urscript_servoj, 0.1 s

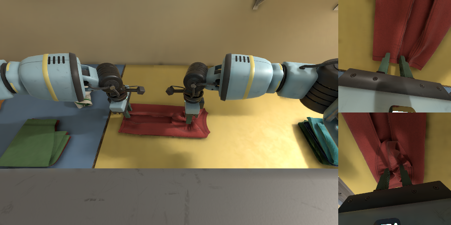R joints 111 24 -101 96 -90 79 -15, 465 -84 33, -14 0 -99, 99 -6 -14, 28. L joints 118 38 -111 102 -96 68 -28, 498 186 26, 2 -1 -100, -100 5 -2, 26. Torso joints 389. Base. Head 0 58. Camera 190 0 517, 53 0 -85, 0 -100 0
servoj([1.9412, 0.4229, -1.7692, 1.6780, -1.5783, 1.3741, -0.2558]) # right
rq_move(191) # right
servoj([2.0578, 0.6627, -1.9429, 1.7791, -1.6672, 1.1866, -0.4869]) # left
rq_move(194) # left
set_torso([0.389])
set_base([0.000, 0.000, 0.0000])
set_head([-0.0002, 1.0119])

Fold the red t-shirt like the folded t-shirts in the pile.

servoj([1.9339, 0.4381, -1.7650, 1.7245, -1.5580, 1.3842, -0.2292]) # right
servoj([2.0833, 0.6846, -1.9316, 1.8250, -1.6428, 1.2182, -0.4746]) # left
